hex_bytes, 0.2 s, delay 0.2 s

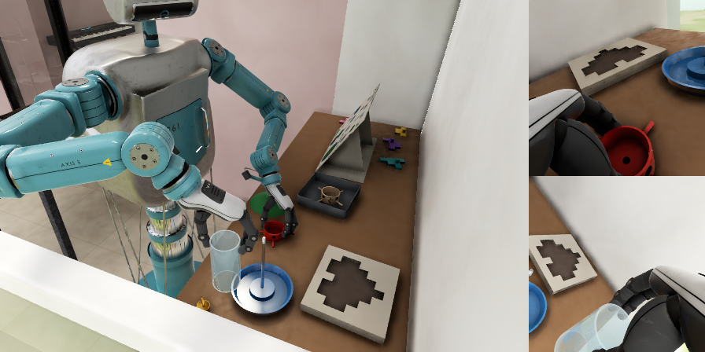R -59 450 464, 0 100 0, 100 0 -9, 49, tips 16 15 124, 24 78 125, 6 79 125. L 51 731 822, -23 91 -36, -85 -1 53, 60, tips 15 -10 125, 21 -84 126, 4 -85 125. Base. Camera 757, 1 55 84, 100 -3 0

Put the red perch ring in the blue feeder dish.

800800800800800800A5E80080080080080080080080080082D7FC7AA8008008008A9800800800800800800800800800800800800
